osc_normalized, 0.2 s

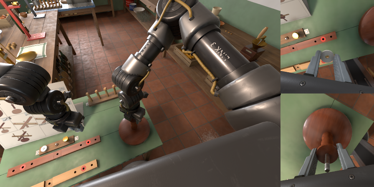R 374 -57 147, 0 0 -100, -72 -70 0, 43. L 374 192 212, 0 0 -100, -42 -91 0, 29. Base. Camera 121 -21 704, 58 -17 -80, -28 -96 0

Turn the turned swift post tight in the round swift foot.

[-0.001, 0.003, -0.003, 0.000, 0.000, -0.339, 0.45, 0.000, 0.000, 0.000, 0.000, 0.000, 0.000, 0.58, 0.000, 0.000, 0.000]
